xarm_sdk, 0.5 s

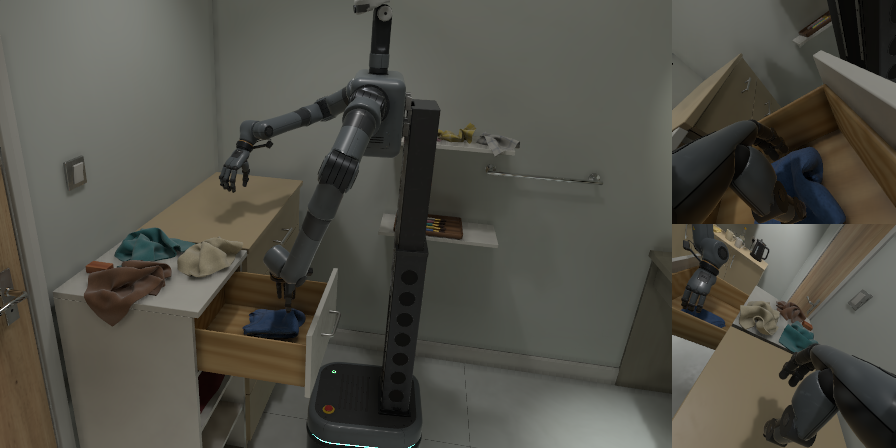R 546 -85 1090, 0 0 -100, 42 91 0, 58, tips 17 10 123, 27 84 124, 6 84 124, -16 84 121. L 278 319 851, -6 3 -100, -12 99 3, 66, tips 17 -6 124, 27 -88 125, 6 -88 125, -16 -88 121. Base. Camera 37 1776 1735, 6 -92 -38, -99 -9 5
right.set_servo_cartesian([545.6, -85.1, 1090.0, 179.9, 0.2, 155.0])
right.set_gripper_position(510)
right.move_thumb(17.1, 9.9, 123.4)
right.move_index(26.9, 83.9, 124.2)
right.move_middle(5.6, 84.2, 124.5)
right.move_ring(-15.9, 83.5, 121.2)
left.set_servo_cartesian([278.0, 318.6, 850.9, 178.0, -3.3, -172.8])
left.set_gripper_position(585)
left.move_thumb(16.5, -5.7, 123.8)
left.move_index(27.3, -88.1, 124.8)
left.move_middle(5.6, -88.4, 124.7)
left.move_ring(-16.3, -88.2, 121.1)
base.move(0.0, 0.0, 0.0)

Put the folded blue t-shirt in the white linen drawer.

right.set_servo_cartesian([545.5, -85.2, 1090.0, 179.9, 0.2, 155.0])
right.move_thumb(17.2, 9.9, 123.3)
right.move_index(26.8, 84.0, 124.2)
right.move_middle(5.6, 83.3, 123.8)
right.move_ring(-16.1, 83.7, 121.2)
left.set_servo_cartesian([265.2, 318.3, 825.4, 179.4, -7.3, -189.5])
left.set_gripper_position(588)
left.move_thumb(16.6, -5.9, 123.8)
left.move_index(26.9, -88.6, 124.7)
left.move_middle(5.6, -88.6, 124.8)
left.move_ring(-15.9, -88.5, 121.1)
